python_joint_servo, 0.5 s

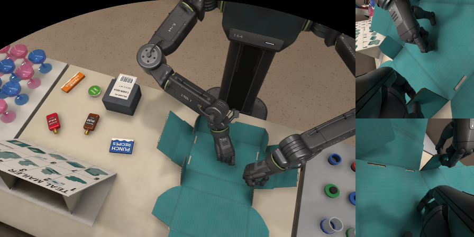R joints 68 27 -91 100 43 -53 45, 508 22 1, 1 1 -100, 77 64 2, 26, tips 16 13 90, 13 65 91, 6 37 62, -9 34 56, -18 33 50. L joints 95 39 -113 90 90 -33 -43, 603 132 67, 45 19 -87, -10 98 16, 0, tips 14 -31 90, 16 -43 92, 5 -37 53, -8 -34 48, -18 -34 44. Torso joints 690. Base. Camera 903 -6 942, -45 -18 -87, -34 94 -2
right.servo_j([1.190, 0.467, -1.590, 1.746, 0.745, -0.929, 0.785])
right.gripper.move(0.026)
right.move_thumb(0.016, 0.013, 0.090)
right.move_index(0.013, 0.065, 0.091)
right.move_middle(0.006, 0.037, 0.062)
right.move_ring(-0.009, 0.034, 0.056)
right.move_little(-0.018, 0.033, 0.050)
left.servo_j([1.653, 0.687, -1.965, 1.578, 1.565, -0.580, -0.754])
left.gripper.move(0.000)
left.move_thumb(0.014, -0.031, 0.090)
left.move_index(0.016, -0.043, 0.092)
left.move_middle(0.005, -0.037, 0.053)
left.move_ring(-0.008, -0.034, 0.048)
left.move_little(-0.018, -0.034, 0.044)
torso.move(0.690)
base.move(0.000, 0.000, 0.000)

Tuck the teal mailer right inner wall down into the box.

right.servo_j([1.180, 0.464, -1.595, 1.727, 0.737, -0.913, 0.781])
right.gripper.move(0.027)
right.move_thumb(0.013, 0.013, 0.091)
right.move_index(0.012, 0.066, 0.092)
right.move_middle(0.006, 0.037, 0.061)
right.move_little(-0.017, 0.033, 0.050)
left.servo_j([1.660, 0.726, -2.008, 1.698, 1.558, -0.623, -0.666])
left.move_thumb(0.017, -0.046, 0.081)
left.move_index(0.020, -0.027, 0.078)
left.move_ring(-0.009, -0.035, 0.047)
left.move_little(-0.018, -0.035, 0.042)
torso.move(0.689)
